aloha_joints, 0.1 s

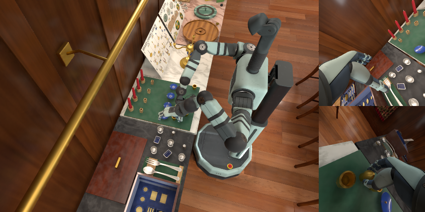R joints 101 -9 50 84 11 -14 -84, 398 168 42, 0 0 -100, -15 99 0, 24, tips 12 21 104, 20 58 105, 5 57 105, -8 34 53. L joints 170 70 47 115 83 -11 -50, 424 370 354, 0 0 -100, -100 -1 0, 81, tips 13 10 103, 18 -89 104, 3 -89 105, -11 -90 102. Torso joints 716. Base. Camera 295 947 1344, 17 -53 -83, -96 -27 -2
[2.972, 1.223, 0.828, 2.001, 1.456, -0.199, -0.871, 1.00, 0.013, 0.010, 0.103, 0.018, -0.089, 0.104, 0.003, -0.089, 0.105, -0.011, -0.090, 0.102, 1.766, -0.151, 0.870, 1.464, 0.188, -0.252, -1.472, 0.30, 0.012, 0.021, 0.104, 0.020, 0.058, 0.105, 0.005, 0.057, 0.105, -0.008, 0.034, 0.053, 0.716, 0.000, 0.000, 0.000]

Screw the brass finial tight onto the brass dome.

[2.972, 1.226, 0.827, 2.004, 1.456, -0.197, -0.870, 1.00, 0.013, 0.010, 0.103, 0.018, -0.089, 0.104, 0.003, -0.089, 0.105, -0.011, -0.090, 0.102, 1.771, -0.144, 0.886, 1.471, 0.203, -0.251, -1.474, 0.12, 0.013, 0.035, 0.101, 0.019, 0.052, 0.104, 0.005, 0.052, 0.103, -0.008, 0.034, 0.052, 0.717, 0.000, 0.000, 0.000]
